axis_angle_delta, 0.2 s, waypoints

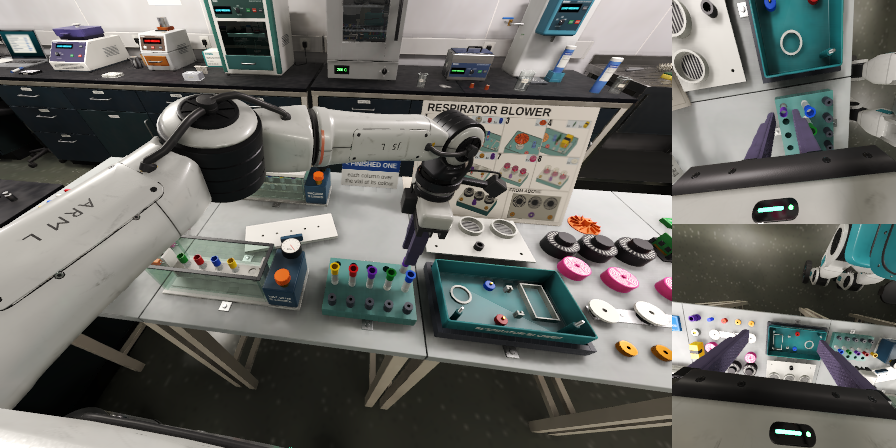R 320 -381 366, 0 0 -100, 0 100 0, 128. L 489 -97 104, -1 1 -100, -100 -2 1, 32. Base. Head 9 46. Camera 150 12 516, 69 11 -71, 16 -99 0

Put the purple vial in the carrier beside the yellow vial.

right position: 0.0 0.1 0.0
left position: 0.1 0.0 -0.3; rotation: -0.62 -0.75 -0.23 0.6
base: 0.0 0.0 0.0
head: 0.1 0.0
